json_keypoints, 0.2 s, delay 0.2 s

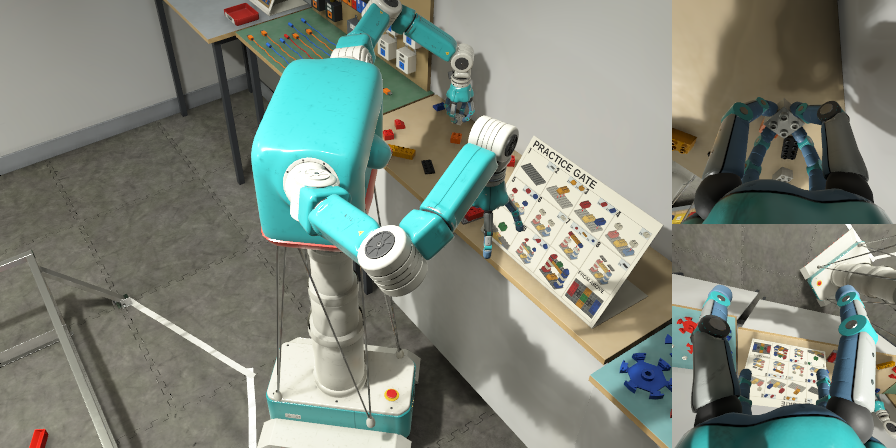R 383 -294 409, -1 0 -100, -15 99 0, 126, tips 0 -73 123, 72 0 123, 0 72 123, -72 0 123. L 313 615 59, 0 0 -100, 40 92 0, 25, tips 0 18 123, 18 0 123, 0 -20 122, -20 0 122. Base. Camera 329 -1361 1375, -16 72 -67, 98 17 -5
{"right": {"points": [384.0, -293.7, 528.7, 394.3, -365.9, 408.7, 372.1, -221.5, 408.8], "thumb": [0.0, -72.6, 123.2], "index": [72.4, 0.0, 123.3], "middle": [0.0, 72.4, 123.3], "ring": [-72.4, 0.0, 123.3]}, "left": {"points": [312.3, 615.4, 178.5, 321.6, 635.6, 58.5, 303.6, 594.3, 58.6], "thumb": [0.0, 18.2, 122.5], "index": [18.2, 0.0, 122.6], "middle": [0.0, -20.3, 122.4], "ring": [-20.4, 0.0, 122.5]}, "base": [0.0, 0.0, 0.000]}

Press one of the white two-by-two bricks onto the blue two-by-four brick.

{"right": {"points": [384.3, -293.8, 528.6, 394.6, -366.0, 408.5, 372.4, -221.6, 408.7], "thumb": [0.0, -72.5, 123.2], "index": [72.3, 0.0, 123.3], "ring": [-72.3, 0.0, 123.3]}, "left": {"points": [312.2, 539.3, 188.8, 325.1, 547.3, 68.8, 300.5, 529.1, 68.8], "thumb": [0.0, -4.9, 108.2], "index": [-13.8, 0.0, 100.6], "middle": [0.0, 11.7, 101.4], "ring": [12.0, 0.0, 101.1]}, "base": [0.4, 0.0, 0.000]}
